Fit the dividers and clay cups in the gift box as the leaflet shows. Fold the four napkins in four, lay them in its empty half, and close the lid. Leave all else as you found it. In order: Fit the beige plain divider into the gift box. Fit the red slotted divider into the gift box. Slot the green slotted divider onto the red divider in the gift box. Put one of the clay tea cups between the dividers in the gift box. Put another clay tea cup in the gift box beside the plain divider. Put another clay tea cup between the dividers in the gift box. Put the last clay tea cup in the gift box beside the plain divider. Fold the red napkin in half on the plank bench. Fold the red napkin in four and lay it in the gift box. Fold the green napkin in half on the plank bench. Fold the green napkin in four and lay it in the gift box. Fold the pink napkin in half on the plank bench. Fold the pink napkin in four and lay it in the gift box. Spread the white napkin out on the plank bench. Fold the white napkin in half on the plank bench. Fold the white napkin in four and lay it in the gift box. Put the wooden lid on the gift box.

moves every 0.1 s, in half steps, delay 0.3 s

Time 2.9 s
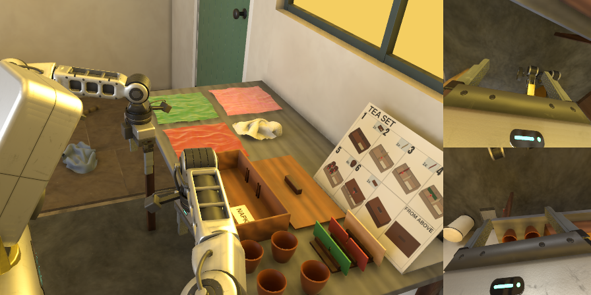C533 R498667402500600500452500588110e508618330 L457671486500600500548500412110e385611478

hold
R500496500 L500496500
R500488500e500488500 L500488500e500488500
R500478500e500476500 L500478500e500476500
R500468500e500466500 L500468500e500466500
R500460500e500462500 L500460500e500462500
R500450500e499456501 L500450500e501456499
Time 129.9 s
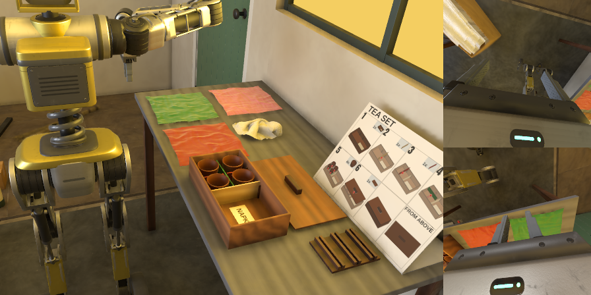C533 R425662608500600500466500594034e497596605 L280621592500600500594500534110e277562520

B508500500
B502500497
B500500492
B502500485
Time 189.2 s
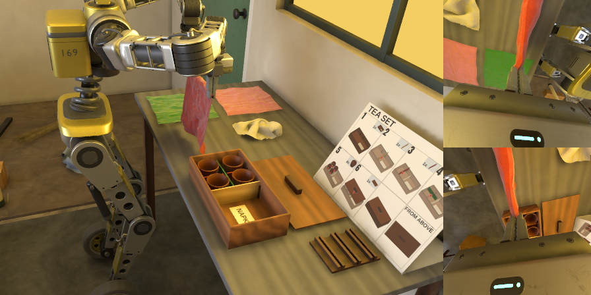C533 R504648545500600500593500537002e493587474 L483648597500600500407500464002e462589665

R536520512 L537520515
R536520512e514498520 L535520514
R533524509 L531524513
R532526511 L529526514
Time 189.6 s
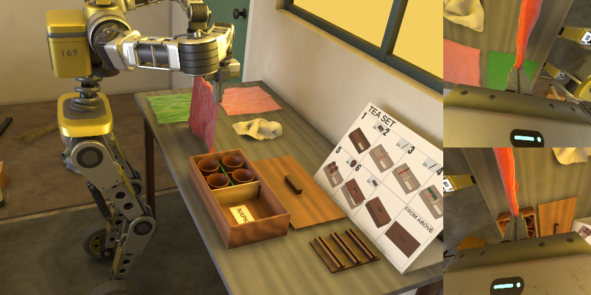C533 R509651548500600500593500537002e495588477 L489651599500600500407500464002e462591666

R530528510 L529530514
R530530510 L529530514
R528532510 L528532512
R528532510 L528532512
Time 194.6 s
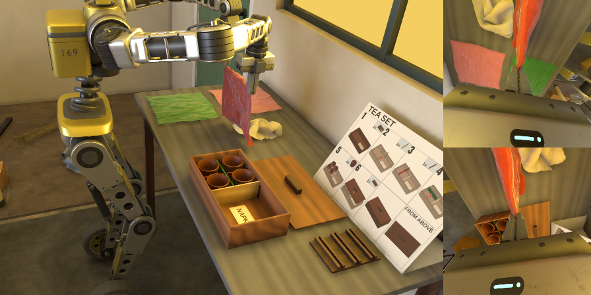C533 R535645558500600500593500536002e503585493 L514645609500600500407500463002e465590661

hold
hold
hold
hold
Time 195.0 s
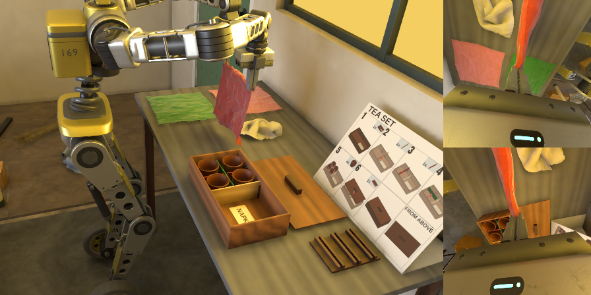C533 R534644557499600500593501536002e503585493 L514643609500600500407500463002e465590661

hold
hold
hold
hold
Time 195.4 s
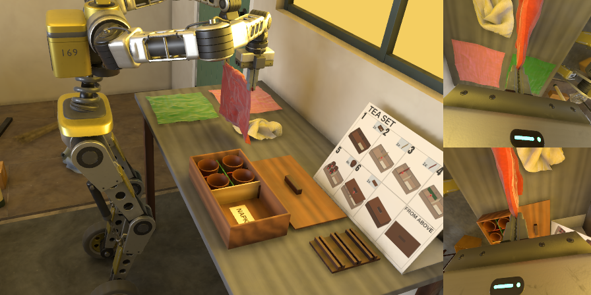C533 R534644557499600500593501536002e503585493 L514643609500600500407500463002e465590661

hold
hold
hold
hold
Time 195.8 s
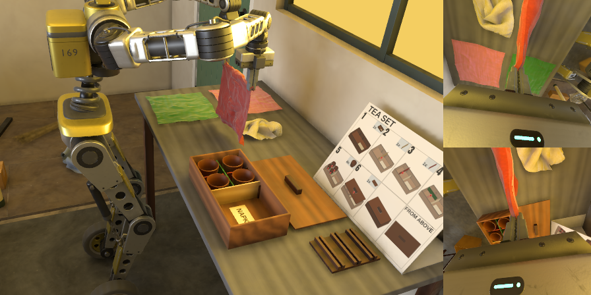C533 R534644557499600500593501536002e503585493 L514643609500600500407500463002e465590661

hold
hold
hold
hold
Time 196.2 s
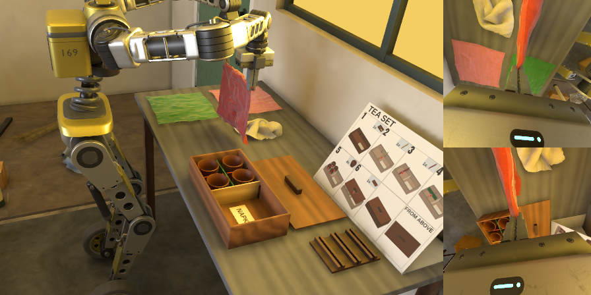C533 R534644557499600500593501536002e503585493 L514643609500600500407500463002e465590661

hold
hold
hold
hold
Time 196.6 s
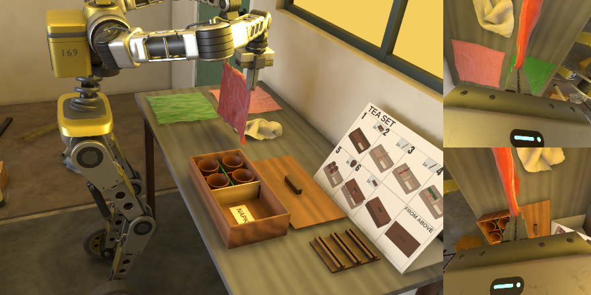C533 R534644557499600500593501536002e503585493 L514643609500600500407500463002e465590661

hold
hold
hold
hold
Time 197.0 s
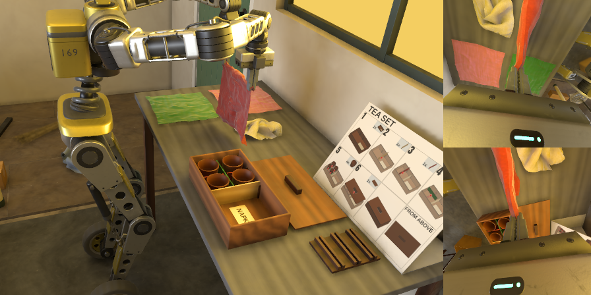C533 R534644557499600500593501536002e503585493 L514643609500600500407500463002e465590661

R501506498 L500506500
R499512497 L498514499
R499522497 L498524499
R497530497501500498500 L497532501
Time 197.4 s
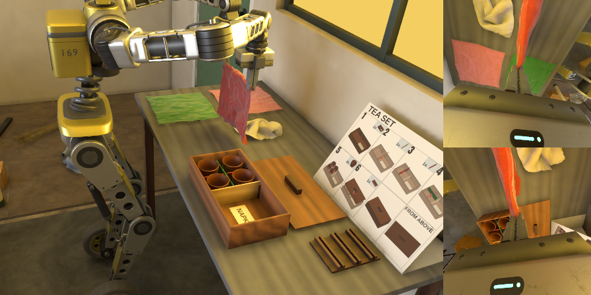C533 R534644557500600500593501536002e503585493 L514644609500600500407500463002e465590661

R495538496 L496540501500502500500
R491542495e500510494 L491544497
R486544493e499512491 L485544495
R482542490e498512489 L481544493
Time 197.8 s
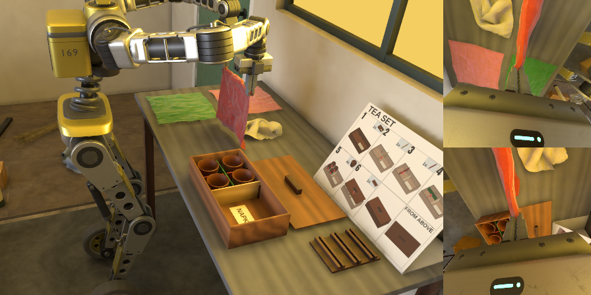C533 R534649557500600500593500536002e503587492 L514649608500600500407500463002e465592661

R477540488 L477540492
R474538489 L472538490
R470538488 L468538489e498512506
R471536486 L468538489500500500500e499512504
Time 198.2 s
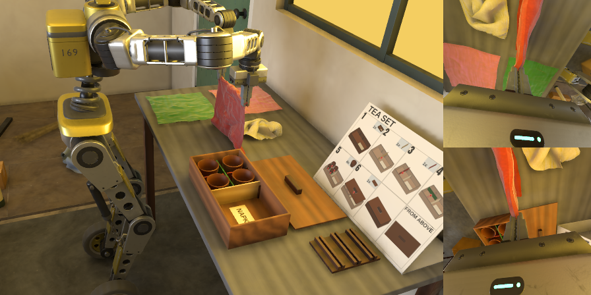C533 R530658556500600500593500536002e503589490 L510658607500600500407500464002e465596662

R469536485 L468538489e499516504
R465538484 L466538488e499516504
R465536484 L464538488e499514502
R465536484 L464538488
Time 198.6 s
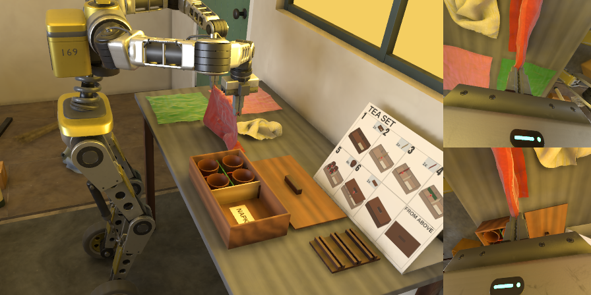C533 R524666553500600500593500536002e502592487 L504666604500600500407500464002e464599664

R465536486 L464538488
R465536486 L464536488
R465536484 L462536487
R465534484 L462536487
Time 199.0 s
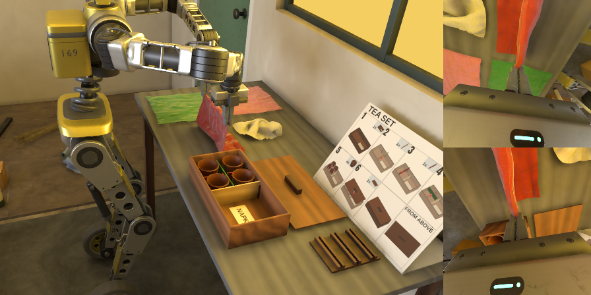C533 R516674550500600500593500536002e501596484 L496674601500600500407500464002e464603664

R465532484 L464534488
R465532484 L462532487
R465532484 L462532487
R465530486e496508492 L462532487
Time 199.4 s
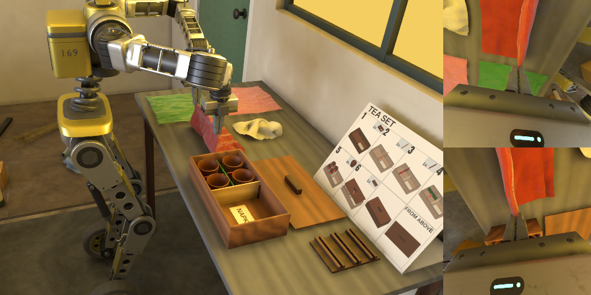C533 R509681547500600500593500536002e499599481 L489681599500600500407500464002e464607664

R465530486 L464530488
R465528484 L464530488
R469526485 L466528488
R473522486 L472522490
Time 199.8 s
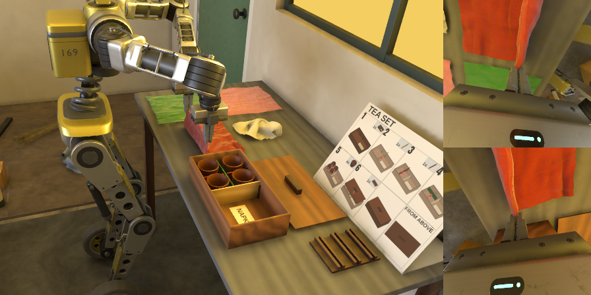C533 R501688544500600500593500536002e498602479 L481688596500600500407500464002e465611663

R480516491e493520491 L479516493
R487512494e493520491 L486512497
Re496510494 L492506499
hold
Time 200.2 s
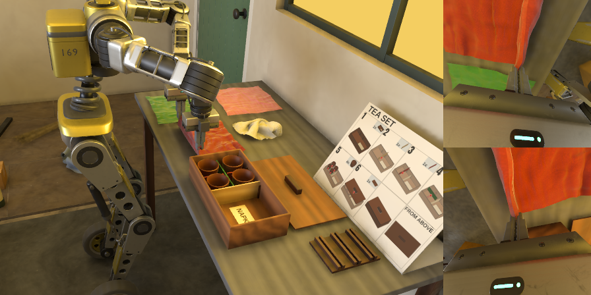C533 R494693542500600500593500536002e497606477 L474693593500600500407500464002e465615661

R501500498
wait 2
R504496499 L501500503
R510494501 L507496505
R520488505 L514488507
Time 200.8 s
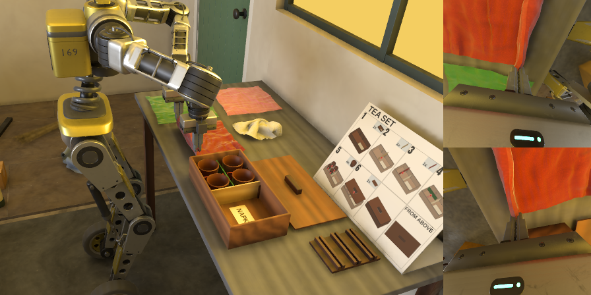C533 R494694541500600500593500536002e496607476 L474694593500600500407500464002e465616661

R526484509498498499500 L522484510
R532480511 L531482513
R538480513 L537484515e501482503
R541484516 L539486516e501482503
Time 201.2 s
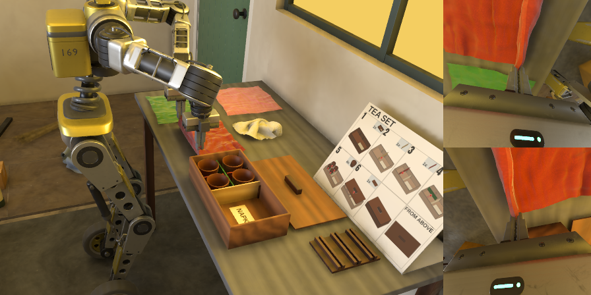C533 R497692543500600500593500537002e497606477 L477692594500600500407500464002e465614662

R543490517 L543490517
R543494517 L543496517
R543500517 L543500517
R541506516 L541506516
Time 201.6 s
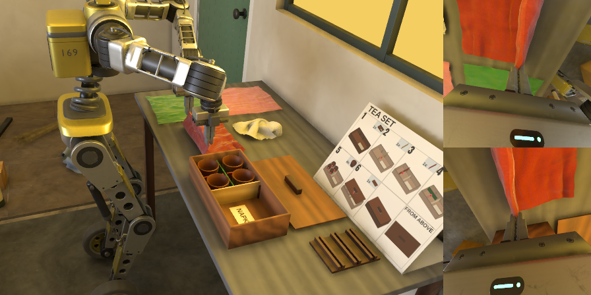C533 R504689545500600500593500537002e498605479 L484689596500600500407500464002e465611662

R541510516 L541512516
R541512516 L539514516
R539516516 L540516514
R535520514e512506525 L536520512
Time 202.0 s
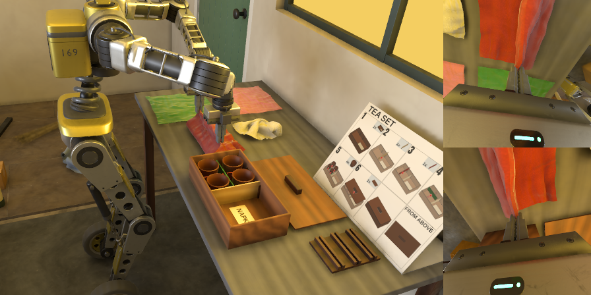C533 R513689549500600499593500537002e501605484 L493689600500600500407500464002e465611662

R531524513e511506523 L533522514
R530526512e510510525 L531526513e504512489
R530524512 L528526510e505508487
R526526511 L525526508
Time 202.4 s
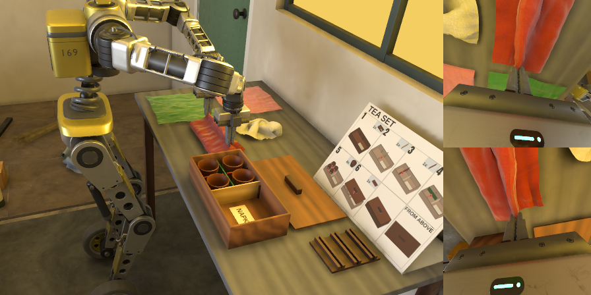C533 R522693552500600499593500537002e504606489 L502693603500600500407500464002e465614661

R522528510 L523528508
R519524507 L519524507
R513520505 L515520505
R509514505 L509514503
